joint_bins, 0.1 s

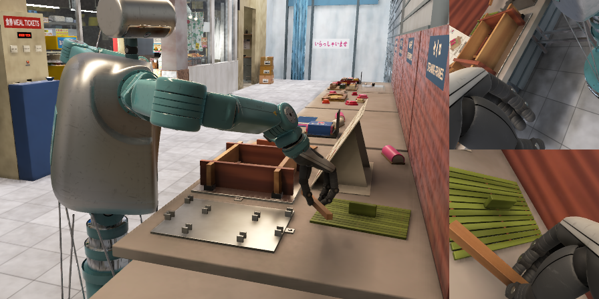R joints 58 98 -59 122 58 -53 53, 445 -465 83, -2 -3 -100, 97 -24 -1, 9, tips 15 34 124, 20 58 125, 4 58 125. L joints 70 125 -71 115 138 -72 -90, 249 480 145, -1 5 -100, -33 94 5, 22, tips 15 -28 124, 21 -65 125, 4 -65 126. Torso joints 230. Base. Camera -118 -1297 456, 35 90 -25, 93 -37 0

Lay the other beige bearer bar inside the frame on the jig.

130 122 134 135 133 120 120 0 128 128 128 128 128 128 128 128 128 128 128 128 128 128 128 128 59 128 128 128 128 128 128 128 128 128 128 128 128 128
